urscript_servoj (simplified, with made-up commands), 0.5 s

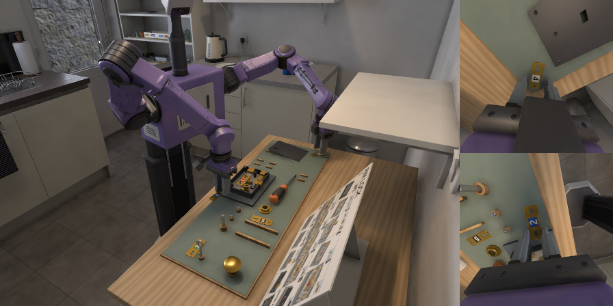R joints 146 21 29 124 -37 -51 -22, 402 -147 65, 0 -1 -100, -100 -3 0, 23. L joints 127 60 37 100 -52 -80 -72, 499 360 42, 0 0 -100, -83 56 0, 37. Torso joints 735. Base. Camera 983 -720 679, -59 63 -50, 74 67 -3
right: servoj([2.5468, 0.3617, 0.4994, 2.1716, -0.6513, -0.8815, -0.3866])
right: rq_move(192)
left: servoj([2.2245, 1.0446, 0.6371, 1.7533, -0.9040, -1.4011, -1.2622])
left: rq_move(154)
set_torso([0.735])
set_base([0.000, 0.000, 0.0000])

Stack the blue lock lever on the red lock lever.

right: servoj([2.4728, 0.1102, 0.7836, 2.0099, -0.4866, -0.9624, -0.3169])
right: rq_move(219)
left: servoj([2.2237, 1.0451, 0.6372, 1.7534, -0.9044, -1.4000, -1.2630])
set_base([0.000, 0.000, -0.0001])
